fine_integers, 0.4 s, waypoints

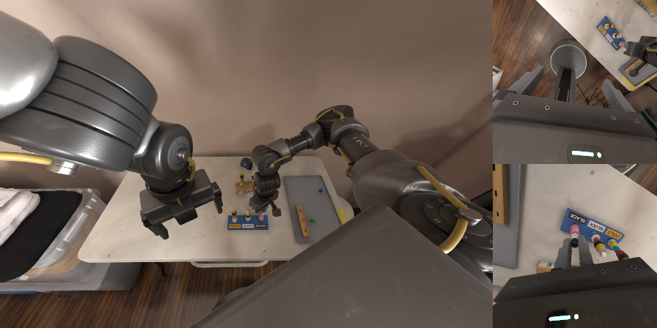R 386 -256 129, 0 0 -100, -16 99 0, 14. L 317 -10 430, 0 0 -100, 0 -100 0, 110. Base. Camera 120 -38 780, 60 -32 -73, -47 -88 0
38588,-25617,12860,2493,-31313,-29,1423,31674,-1008,42982,-31415,-10,2,11000,0,0,0

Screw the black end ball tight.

38589,-25648,12902,2225,-31338,-5,2523,31655,-1011,43036,-31419,-5,0,11000,0,-2,-3
